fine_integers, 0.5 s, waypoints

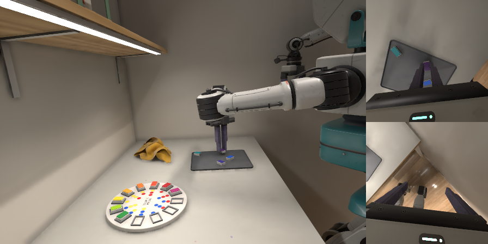R 407 -169 997, 0 0 -100, 0 -100 0, 128. L 503 221 813, 0 0 -100, -8 -100 0, 19. Camera -257 863 1165, 84 -49 -21, -52 -85 -8
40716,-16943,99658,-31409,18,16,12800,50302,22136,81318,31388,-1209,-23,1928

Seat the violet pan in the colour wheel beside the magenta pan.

40688,-16949,99679,-31407,41,10,12800,46962,27816,83896,31366,1671,-32,1335
